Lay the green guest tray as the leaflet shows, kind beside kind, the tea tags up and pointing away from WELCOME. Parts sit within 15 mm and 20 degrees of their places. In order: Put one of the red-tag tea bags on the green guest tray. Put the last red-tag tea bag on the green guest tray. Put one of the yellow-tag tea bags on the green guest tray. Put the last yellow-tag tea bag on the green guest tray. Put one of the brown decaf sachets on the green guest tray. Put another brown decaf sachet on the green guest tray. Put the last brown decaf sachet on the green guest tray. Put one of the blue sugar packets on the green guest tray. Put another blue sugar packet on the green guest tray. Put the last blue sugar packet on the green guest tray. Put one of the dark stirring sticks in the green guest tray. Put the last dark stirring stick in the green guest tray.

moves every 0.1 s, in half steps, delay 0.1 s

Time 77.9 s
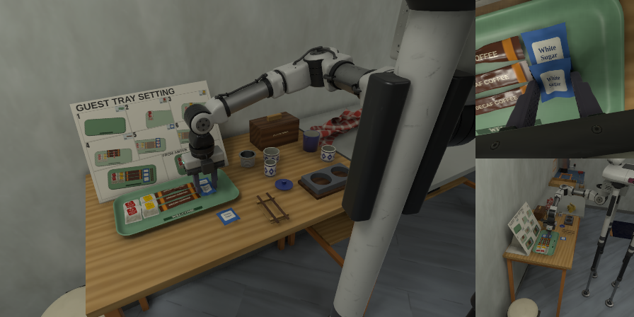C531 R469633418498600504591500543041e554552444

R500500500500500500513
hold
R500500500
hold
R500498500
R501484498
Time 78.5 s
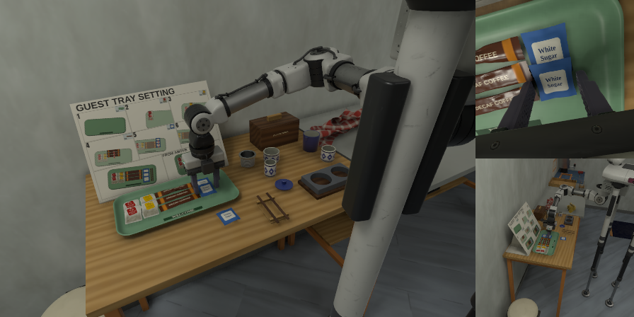C531 R469633418498600504591500543054e554552444

R504472491500498500500
R519472469498496499500
R535482442497496498509e511482502
R551492414497494498500e513488502
R562498395494492498500e509494501
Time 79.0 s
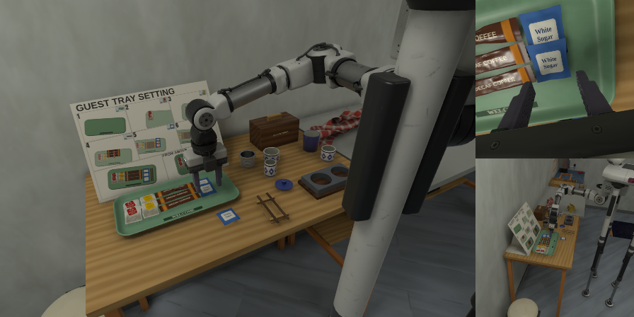C531 R473628412498600504590500544054e556549444

R563508400495492497500
R550508420497494498500
R531530448497496498500
R514538476
R505536493
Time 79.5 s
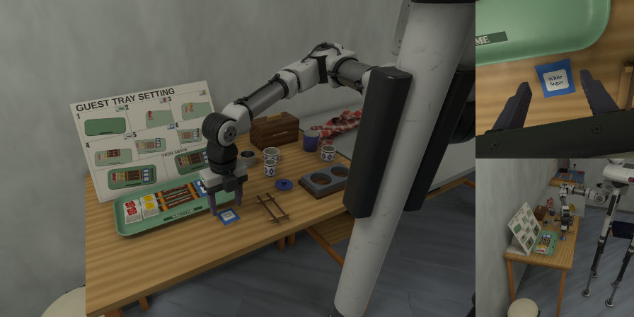C531 R486630391500600501587500549063e557551444

R501524498
hold
hold
R500504500500500500478
R501504498
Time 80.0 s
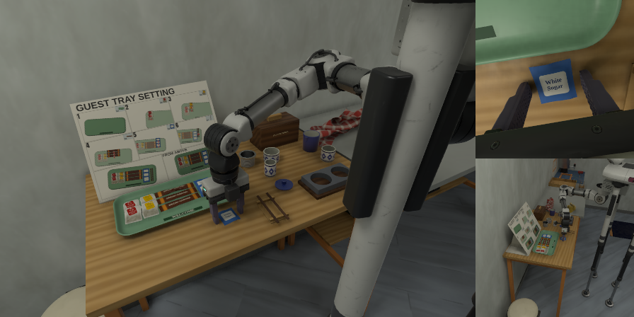C531 R487635390500600500587500550063e556554444

R500504500
Re502496501
hold
R500504500499500502500
hold
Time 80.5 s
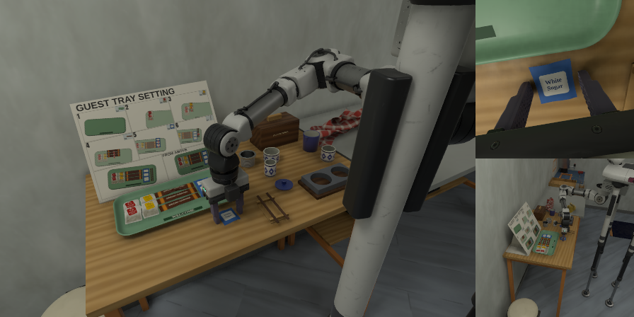C531 R487635390500600500587499550052e556553444

R497502501
R497488501
R497472501
R500462500
R500464500
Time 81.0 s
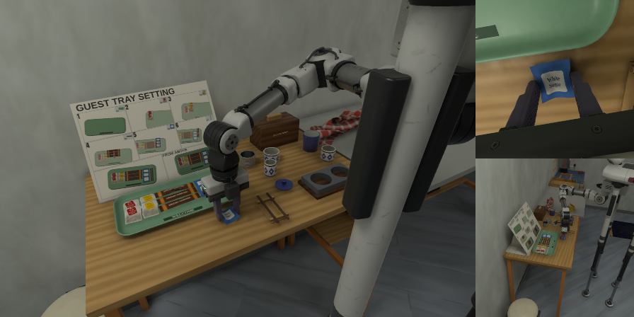C531 R487633390500600500587500550041e556552444

R500476500
hold
hold
hold
R491490513502502501500e498486499
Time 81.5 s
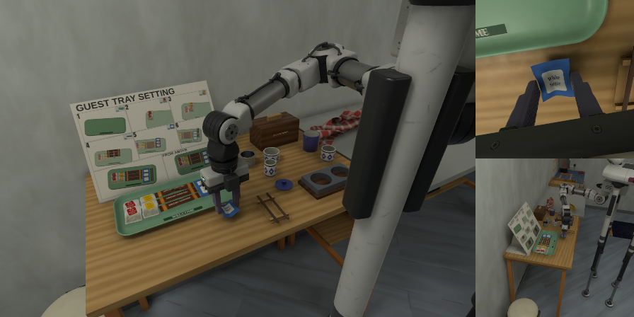C531 R487627390500600500587500550041e557550444

R480482530503504502500
R460486558508506503500
R449496579511508505500
R446502582511508505500e489492498
R455510569508506506500e488496497
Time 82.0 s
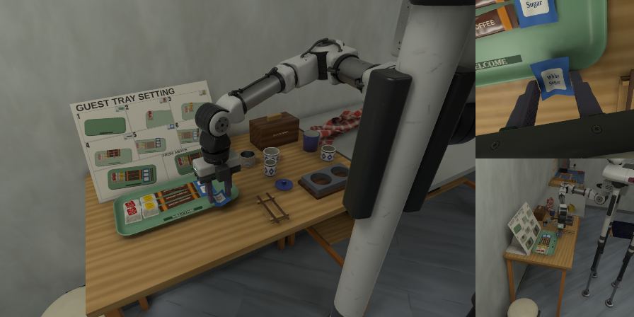C531 R480625400498600505589500546041e557547444

R471524543505504503500
R488538521503502502500
R497534508
R499524502
R498512499
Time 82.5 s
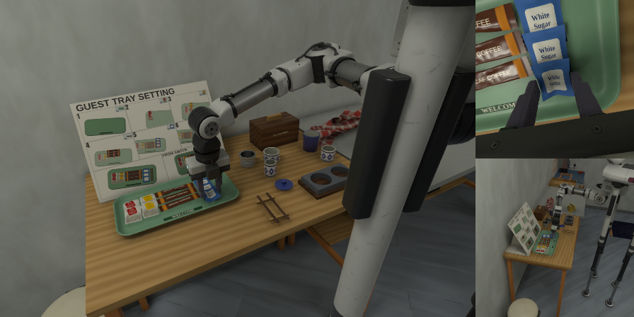C531 R473631411495599509590500543041e555550444

hold
R500500500
hold
hold
R500500500500500500513
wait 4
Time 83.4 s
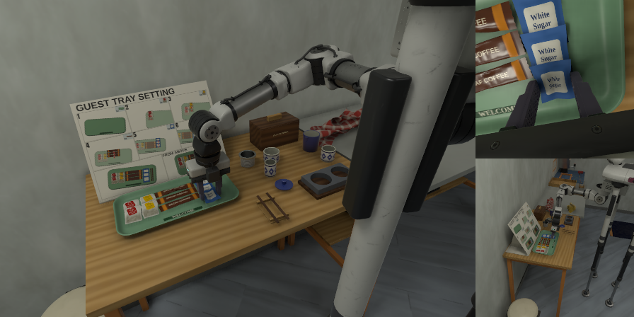C531 R473633411495599509590500543041e554551444

hold
R500498500
R500484500
R503470499
R517472492498502499500
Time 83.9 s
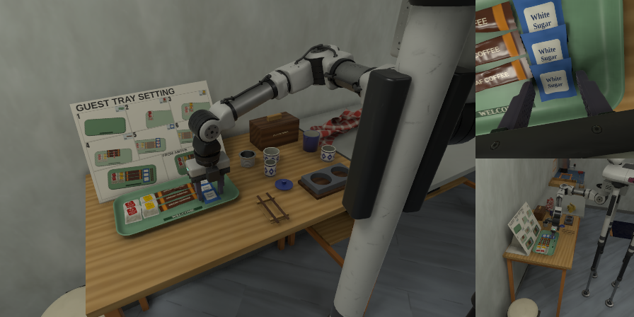C531 R473632411495599509590500543054e555550444

R538484483495502497468e530486506
R572494469491502496500e552490509
R603498456487504494500e577498511
R624498447483504493500e594500508
R628504444480504491500e595506502
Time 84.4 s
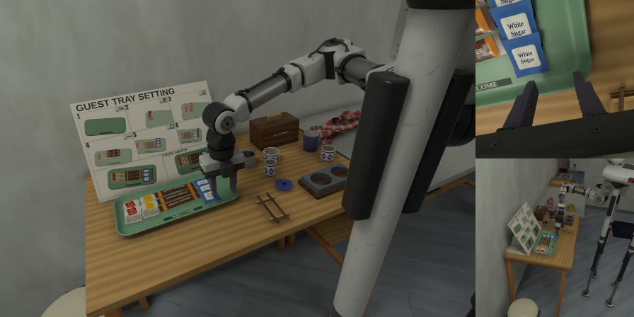C531 R486627405498600504591500542038e565547446

R613500451482504490500e588504499
R591502458487504494500e571504495
R558512472491502496500
R529522486
R509524497
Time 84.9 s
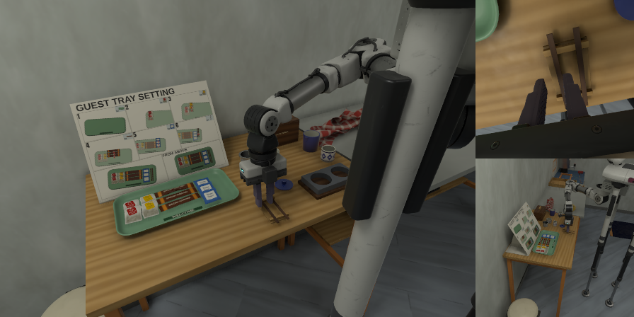C531 R512628394503600491592501539022e585549445

R503520499
R500510500
R500504500
hold
hold
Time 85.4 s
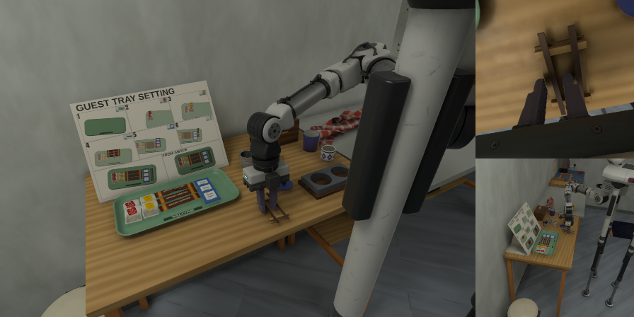C531 R513632393504599490592500539022e586551445

R500500500500500500484
hold
hold
hold
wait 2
R500498500500500500497
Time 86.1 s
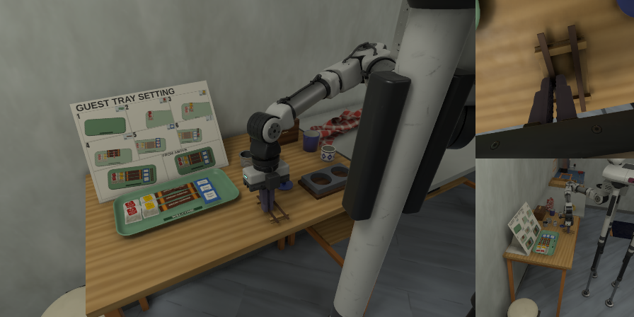C531 R513632393504599490592500539006e586551445

R500486500
R500472500500500500505
R500464500
R500466500
R500478500
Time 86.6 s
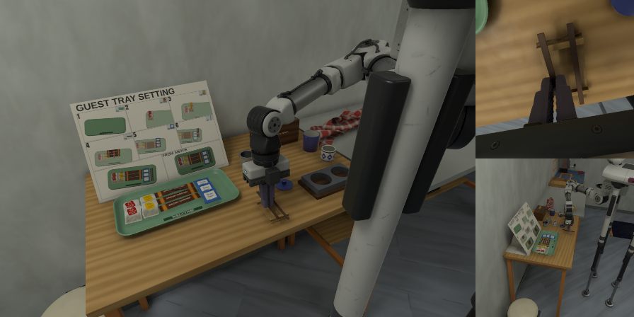C531 R514628393504599490592500539005e587549445

hold
hold
hold
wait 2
R488500511e490492500
R471500524
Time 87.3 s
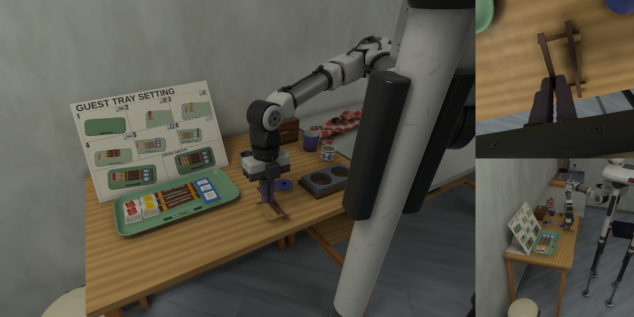C531 R513625393504599490592500539006e587548445

R447500546503498499500
R426500566504496501500
R410500579505496503500
R404500584505496503500e437504500
R405500583505496503500e435498499
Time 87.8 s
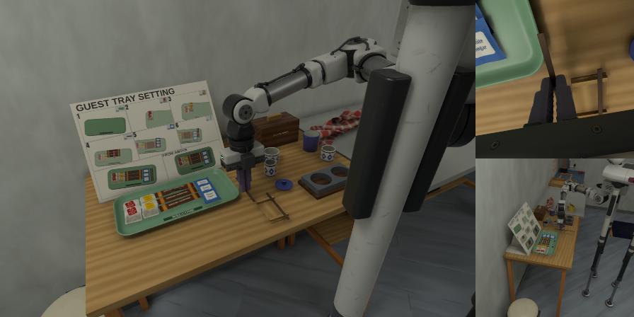C531 R496625408503600492591500541006e578548446

R412500576
R434508557503498502500
R458518537
R482532516
R494542505
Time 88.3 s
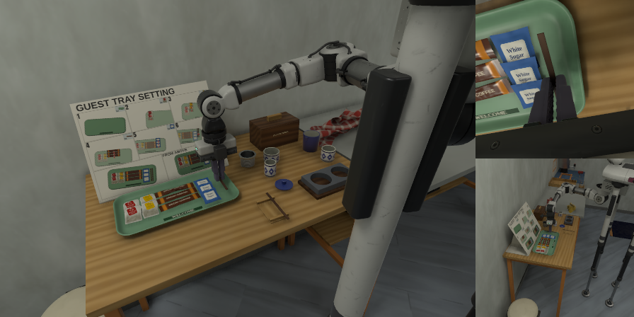C531 R479627423502600495590500543006e565550446

R500538500
R500524500
R502510501
hold
hold
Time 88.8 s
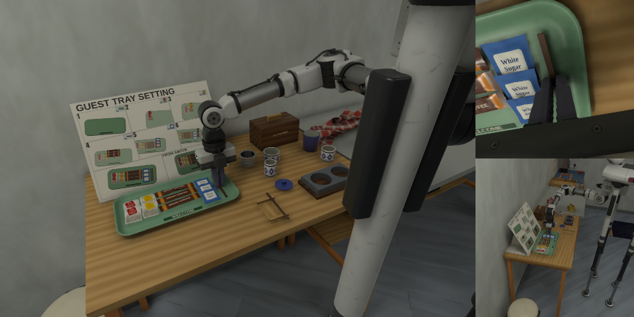C531 R479634423502600495590500543006e564554445

hold
R500502500500500500510
R500502500500500500507
hold
hold
R500496500
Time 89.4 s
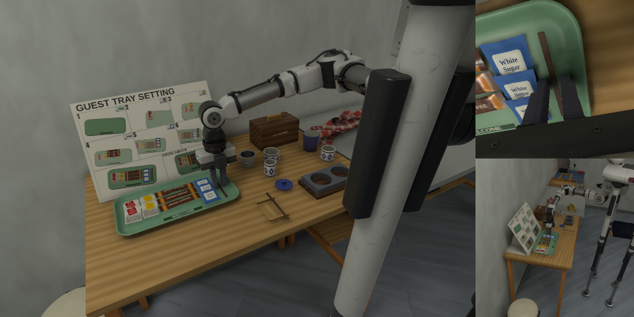C531 R479634423502600495590500543016e564554445

R501482498e502480501
R509464494
R531456480
R556458463498502499508
R586476445497504498500
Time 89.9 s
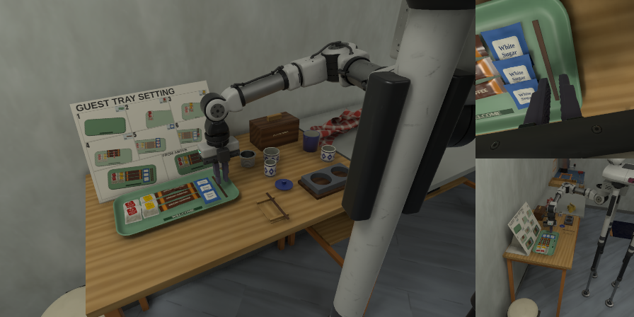C531 R483627420502600495590500543013e566550446

R606490430497504498500e582484500
R618500423497504498500e585486495
R617500425494504498500e589492490
R604504433494504498500e578498488
R583508445e563498490
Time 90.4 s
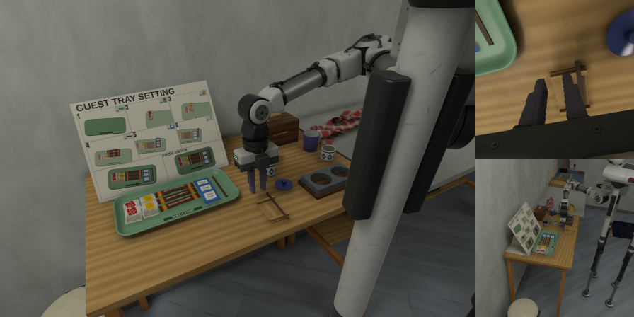C531 R510625403503600492592500539021e587546445

R551522465497502498500
R524536483
R508536496
R503524499
R501512498
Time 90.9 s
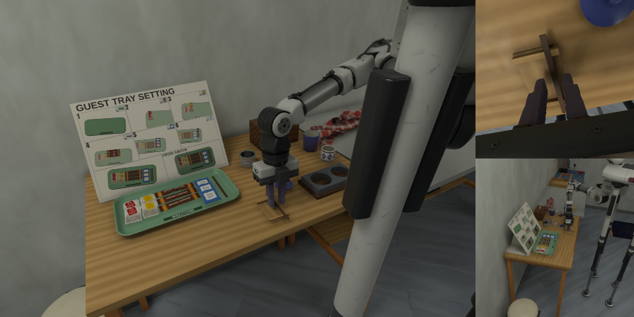C531 R520631397504599490593500538021e595549444

hold
hold
hold
R500500500500500500485
hold
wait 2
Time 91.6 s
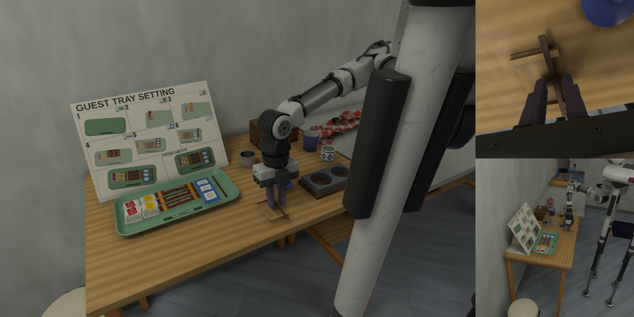C531 R520632396504599490592500538018e595550444

hold
hold
R499492502500500500497
R499478502
R500466500500500500505
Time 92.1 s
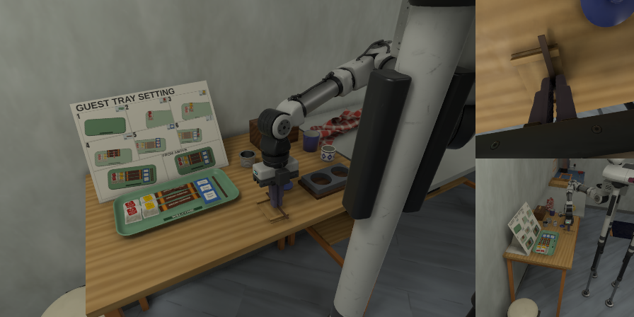C531 R520631397504599490592500538005e595550444

R503462499
R500472500
R500486500
hold
R500500500
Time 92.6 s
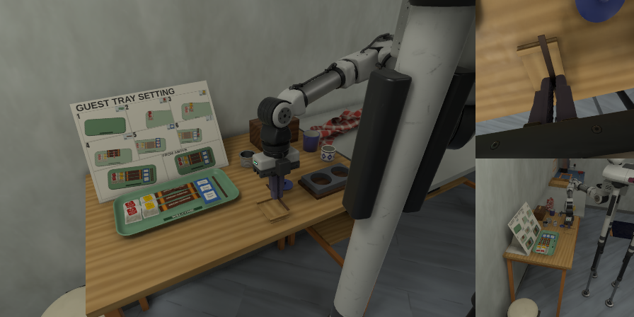C531 R520625397504599490592500538006e596546443

Re497492501
hold
hold
hold
R486500510501500498500
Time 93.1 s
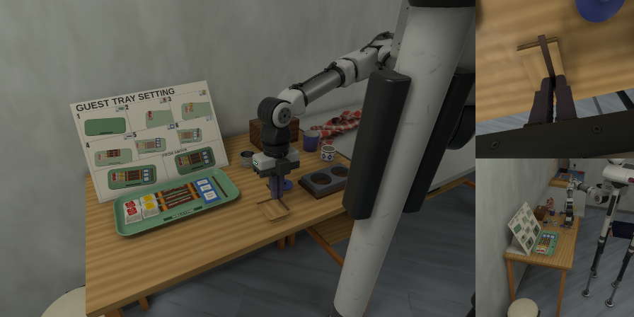C531 R520625397504599490592500538006e596545443

R467500523504498498500
R438500545505496496500
R415500563507496493500
R399500574510496490500
R391500578511494488500e384492503
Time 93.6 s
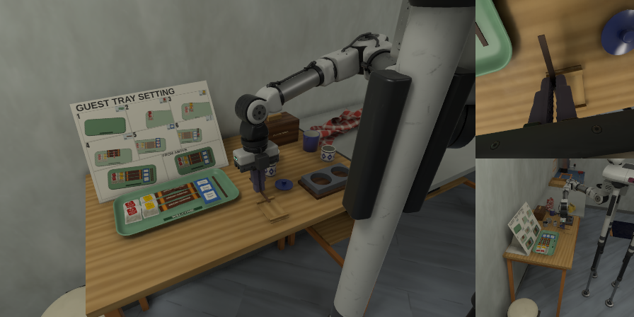C531 R506625407508599494591495540006e585545445

R392500576510494490500e389490496
R403502572510496492500
R427508554508496496500
R453516533
R479528517503498499500
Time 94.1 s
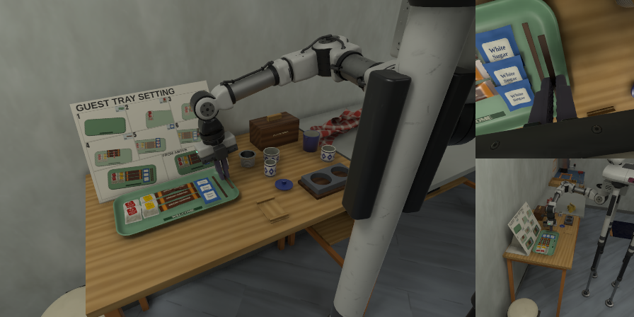C531 R482626423516599501589485543006e559545445

R493540507
R499538502
R501526498
hold
hold
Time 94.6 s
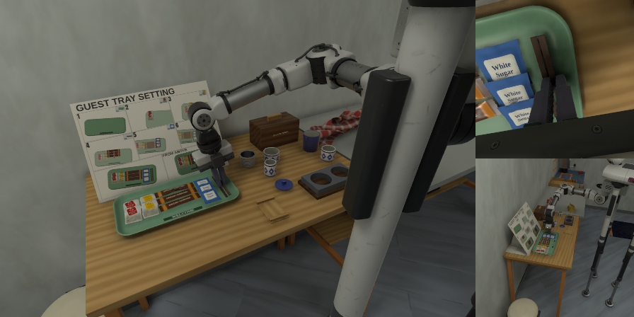C531 R481633425516599502589484543006e556550444

R500502500
hold
hold
R500502500500500500510
R500502500500500500507
hold
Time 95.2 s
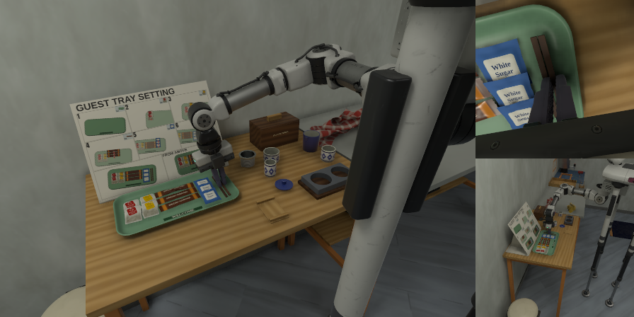C531 R481633425516599502589484544006e556550444

hold
hold
hold
R501492498
R501476496
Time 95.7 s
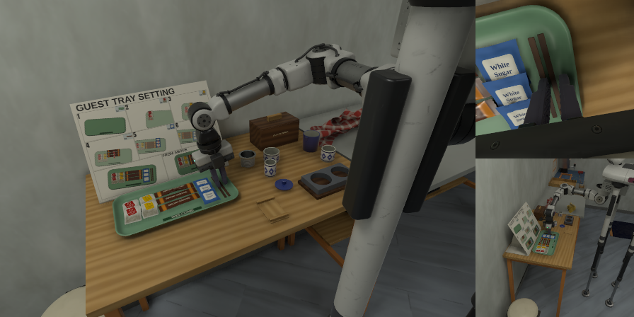C531 R480633425516599502589484544013e556550444

R497446479499502504500e503468499
R492416448499502509500e506452499
R486400418497500515540e502450497
R484398392496500519540e499452494
R485416398498500518540
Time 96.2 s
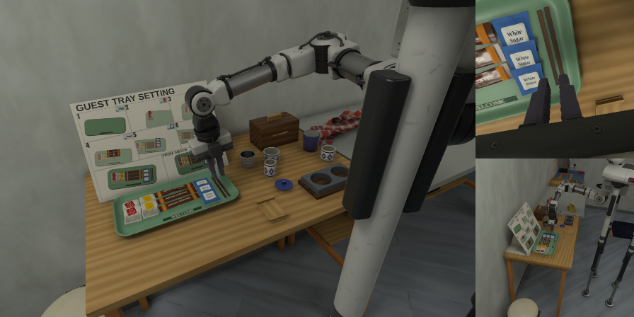C531 R479618415510599501590490543013e557542444

R488446422498500513540
R492474456497500508540
R496492481498500503527
hold
R500500500
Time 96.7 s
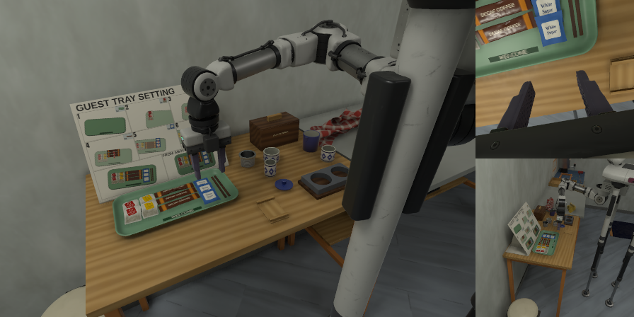C531 R477605398500600500590500543060e555537443

hold
hold
hold
hold
hold
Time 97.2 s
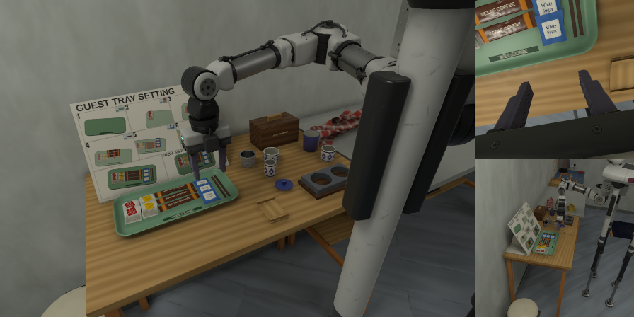C531 R477605398500600500590500543060e555537443

hold
hold
hold
hold
hold
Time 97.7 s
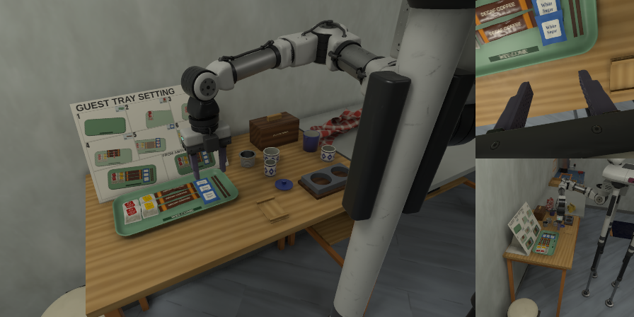C531 R477605398500600500590500543060e555537443

done
